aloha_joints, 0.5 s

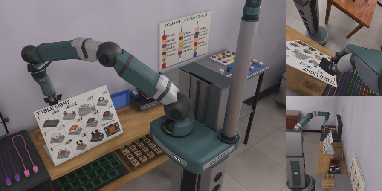R joints 51 47 54 88 -130, 414 -490 361, -20 -49 -85, 10 85 -52, 0, tips 16 41 124, 24 54 125, 7 53 125. Torso joints 733. Base. Camera 675 630 1033, -49 -69 -54, -80 59 -3
[0.888, 0.812, 0.941, 1.541, -2.266, 0.00, 0.016, 0.041, 0.124, 0.024, 0.054, 0.125, 0.007, 0.053, 0.125, 0.733, 0.000, 0.000, 0.000]

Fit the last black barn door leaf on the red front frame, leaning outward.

[0.890, 0.812, 0.941, 1.541, -2.268, 0.00, 0.017, 0.055, 0.119, 0.022, 0.048, 0.123, 0.006, 0.045, 0.121, 0.733, -0.083, 0.000, -0.007]
